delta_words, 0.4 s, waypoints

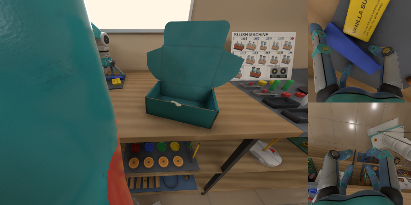R 374 151 -162, 0 100 0, -82 0 57, 46, tips 0 -29 123, 29 0 123, 0 30 123, -30 0 123. L -288 258 655, 1 100 0, 1 0 -100, 57, tips 0 35 123, 94 0 111, 0 -35 123, -96 0 109. Base. Head 60 35. Camera 1079, 0 58 81, 100 0 0

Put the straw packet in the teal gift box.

R open 1i500500500m500500500r500500500 L up 1 close 15t500492499i502500498m500508500r500500500 B500500500 E500500
